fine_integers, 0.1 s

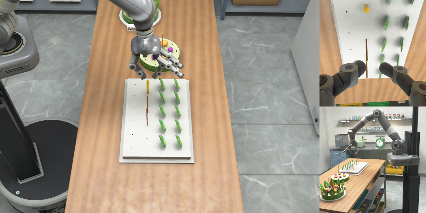R 539 -344 233, -1 -22 -97, 91 -41 9, 22, tips 0 -24 176, 30 125 157, 0 21 178, -30 125 157. Base. Camera 182 -1234 1293, 25 55 -80, 92 -40 1
53906,-34384,23317,24836,15937,-1892,2175,0,-2358,17567,3034,12471,15681,0,2147,17782,-3034,12504,15665,0,0,0

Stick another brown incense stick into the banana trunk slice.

52248,-36817,20604,24768,15984,-1859,2181,0,-2305,17558,3034,12379,15744,0,2156,17777,-3034,12536,15686,0,-3,-1
